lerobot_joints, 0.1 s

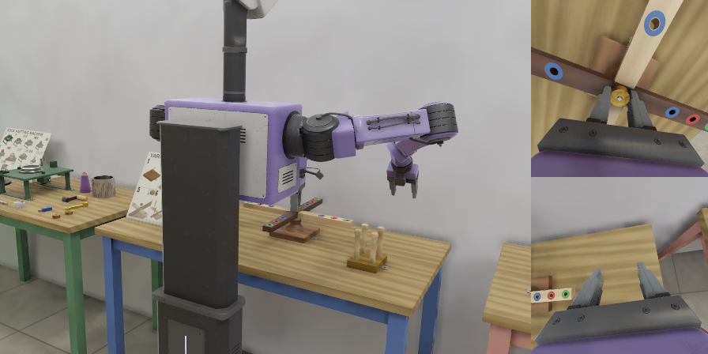R joints 115 64 48 102 57 49 36, 612 -350 227, 57 1 -82, 1 -100 0, 61. L joints 87 8 65 55 79 80 -57, 598 53 112, 0 0 -100, -98 -17 0, 31. Torso joints 833. Base. Camera -1080 -696 636, 86 46 -22, 47 -88 3
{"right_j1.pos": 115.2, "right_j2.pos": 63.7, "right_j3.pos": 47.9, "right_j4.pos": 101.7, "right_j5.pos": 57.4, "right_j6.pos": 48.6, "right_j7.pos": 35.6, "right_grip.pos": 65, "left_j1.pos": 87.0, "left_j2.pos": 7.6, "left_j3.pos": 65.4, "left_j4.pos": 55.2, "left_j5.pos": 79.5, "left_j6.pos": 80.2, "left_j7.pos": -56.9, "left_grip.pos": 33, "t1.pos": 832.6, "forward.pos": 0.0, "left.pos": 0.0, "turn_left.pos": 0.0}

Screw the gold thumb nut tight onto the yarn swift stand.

{"right_j1.pos": 115.2, "right_j2.pos": 63.8, "right_j3.pos": 47.9, "right_j4.pos": 101.8, "right_j5.pos": 57.4, "right_j6.pos": 48.6, "right_j7.pos": 35.6, "right_grip.pos": 65, "left_j1.pos": 87.2, "left_j2.pos": 7.4, "left_j3.pos": 65.0, "left_j4.pos": 55.3, "left_j5.pos": 79.9, "left_j6.pos": 80.0, "left_j7.pos": -68.9, "left_grip.pos": 1, "t1.pos": 832.5, "forward.pos": 0.0, "left.pos": 0.0, "turn_left.pos": 0.0}
